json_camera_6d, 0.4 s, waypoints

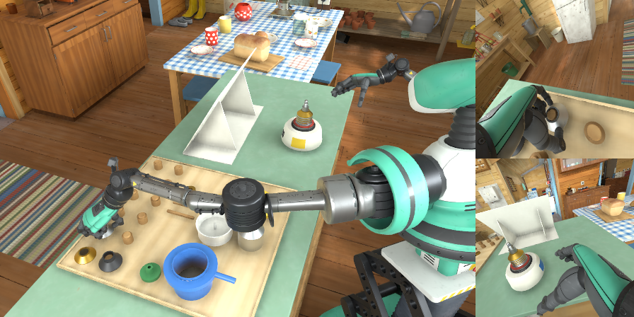R 415 -230 1426, -57 82 2, -68 -48 55, 96, tips 15 -12 123, 21 106 124, 4 106 125, -13 107 122, -28 104 102. L -386 209 1081, 1 69 72, 90 -31 29, 31, tips 15 -15 110, 16 -77 109, 6 -44 64, -10 -41 57, -22 -41 52. Base. Camera 858, 0 -78 -63
{"right": {"position": [0.415, -0.230, 1.426], "rotation": [-0.457, -0.297, -0.838, -0.684, -0.484, 0.545], "gripper": 0.096, "thumb": [0.015, -0.012, 0.123], "index": [0.021, 0.106, 0.124], "middle": [0.004, 0.106, 0.125], "ring": [-0.013, 0.107, 0.122], "little": [-0.028, 0.104, 0.102]}, "left": {"position": [-0.386, 0.209, 1.081], "rotation": [-0.426, -0.651, 0.629, 0.905, -0.313, 0.289], "gripper": 0.031, "thumb": [0.015, -0.015, 0.110], "index": [0.016, -0.077, 0.109], "middle": [0.006, -0.044, 0.064], "ring": [-0.010, -0.041, 0.057], "little": [-0.022, -0.041, 0.052]}, "base": [0.000, 0.000, 0.000]}

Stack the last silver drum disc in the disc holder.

{"right": {"position": [0.415, -0.230, 1.426], "rotation": [-0.458, -0.297, -0.838, -0.684, -0.484, 0.546], "gripper": 0.096, "thumb": [0.015, -0.012, 0.123], "index": [0.021, 0.106, 0.124], "middle": [0.004, 0.106, 0.125], "ring": [-0.013, 0.107, 0.122], "little": [-0.028, 0.104, 0.102]}, "left": {"position": [-0.386, 0.208, 1.080], "rotation": [-0.425, -0.650, 0.630, 0.905, -0.313, 0.287], "gripper": 0.015, "thumb": [0.017, -0.035, 0.104], "index": [0.019, -0.060, 0.104], "middle": [0.006, -0.045, 0.063], "ring": [-0.011, -0.042, 0.056], "little": [-0.021, -0.041, 0.052]}, "base": [0.000, 0.000, 0.000]}
